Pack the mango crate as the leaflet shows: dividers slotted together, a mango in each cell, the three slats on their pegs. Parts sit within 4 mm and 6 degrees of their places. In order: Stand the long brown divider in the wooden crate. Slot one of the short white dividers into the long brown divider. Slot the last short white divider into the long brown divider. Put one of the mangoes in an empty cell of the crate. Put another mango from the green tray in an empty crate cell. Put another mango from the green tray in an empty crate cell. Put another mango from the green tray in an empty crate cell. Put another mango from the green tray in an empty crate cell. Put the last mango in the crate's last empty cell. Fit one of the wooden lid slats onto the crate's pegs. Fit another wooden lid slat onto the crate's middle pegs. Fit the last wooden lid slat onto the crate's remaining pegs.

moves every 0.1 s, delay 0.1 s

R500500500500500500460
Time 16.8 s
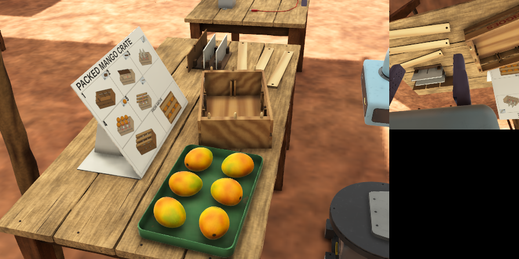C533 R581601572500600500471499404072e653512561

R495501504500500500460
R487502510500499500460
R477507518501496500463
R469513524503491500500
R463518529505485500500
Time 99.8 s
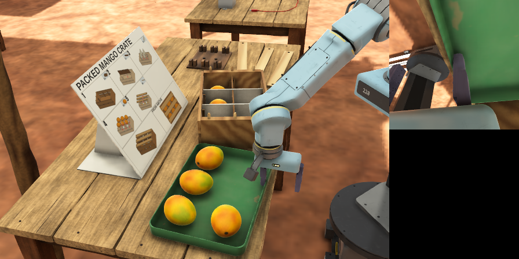C533 R537675451500600500406500534072e600579479

hold
hold
hold
hold
R504500502
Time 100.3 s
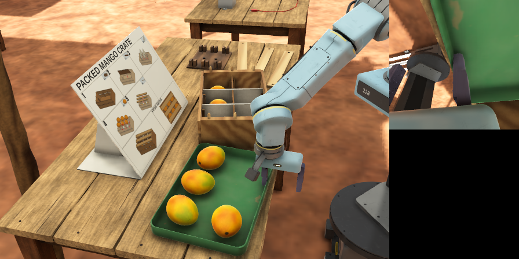C533 R537675451500600500406500534072e600579479

R507500503
R509500503
R508500503
R505500502
hold
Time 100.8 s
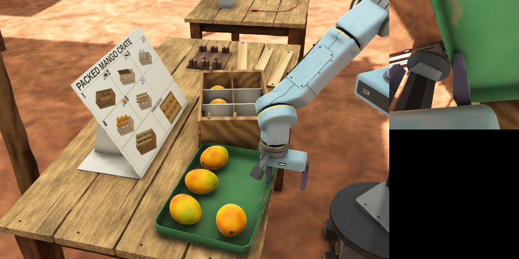C533 R541675453500600500406500534072e602576479

hold
hold
hold
hold
R500498500
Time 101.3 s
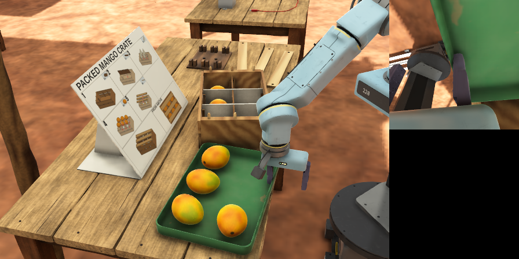C533 R541675453500600500406500534072e602576479

R497492501
R493483502
R485475507500502501500
R476471513500504501500
R463474522500509500500
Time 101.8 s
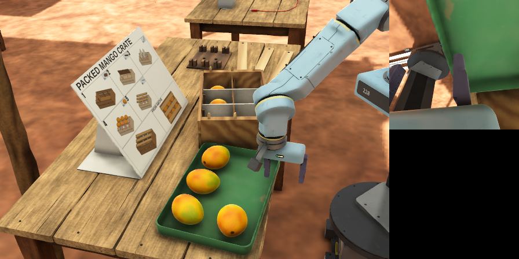C533 R538668454499600500406499535072e602573481

R451480528500514500500
R446485531499517501500
R447487532499518501500
R454490528499515501500
R460495522500511501500
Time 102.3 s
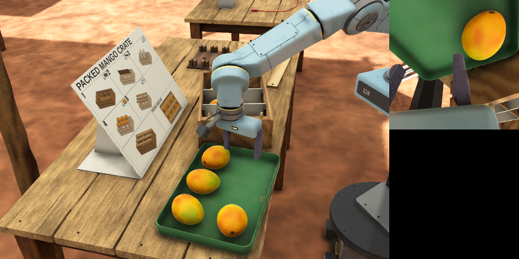C533 R513657469499600500418499558072e588581492

R469499518500508501500
R477504513499505500500
R487504507
R494503503
R499500500
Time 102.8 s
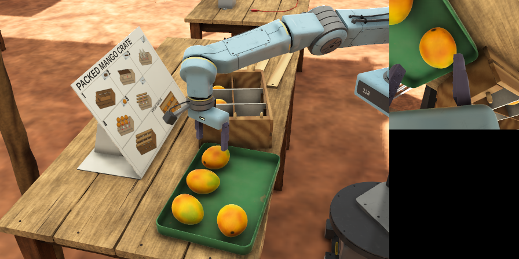C533 R498657478498600499427500568072e576597503

hold
hold
R503505503500502500500
R508513508500505500500
R511520510500506500500
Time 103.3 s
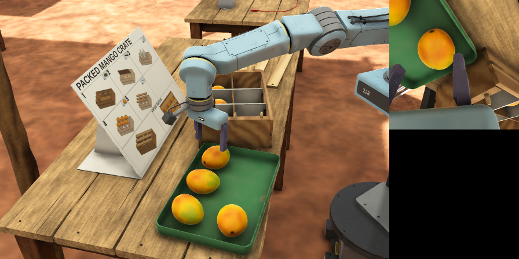C533 R498658479498600499428499569072e576596503

R510526510500504499500
R507525507500502499500
R504520504
R502510500
R502504498
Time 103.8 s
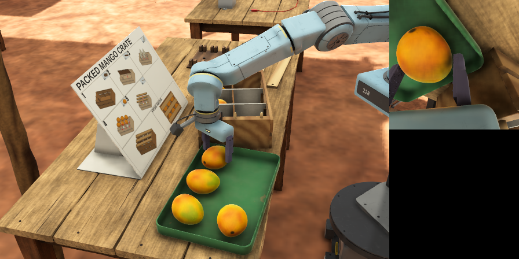C533 R502670483499600499432500574072e579593500

hold
hold
R500500500
hold
R500500500500500500491
hold
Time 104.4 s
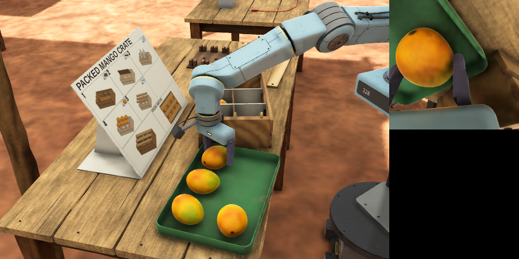C533 R503671482499600499432500574072e579593499

hold
hold
hold
hold
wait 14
R500488500
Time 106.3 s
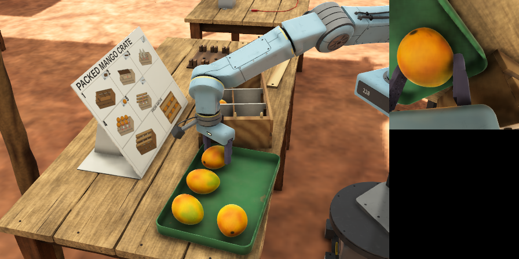C533 R503671482499600499432500574064e579593499

R500475501500498500500
R502460504500495501500
R504451510500492500500
R507445519500489500500
R510448531500488500500
